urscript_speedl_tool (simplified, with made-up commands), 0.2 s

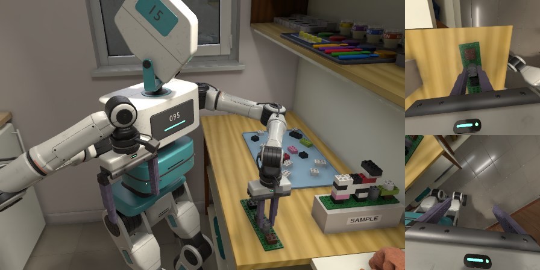R -188 513 628, 0 100 0, -64 0 -77, 128. L 198 730 780, 0 100 0, -98 0 -21, 29. Base. Camera 775, -1 45 89, 100 2 0

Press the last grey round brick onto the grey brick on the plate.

right: speedl(in_tool([0.000, 0.000, 0.000, 0.00, 0.00, 0.00]), a=5)
right: rq_move(0)
left: speedl(in_tool([0.001, 0.002, -0.022, 0.00, 0.00, 0.00]), a=5)
left: rq_move(155)
set_base([0.000, 0.000, 0.00])
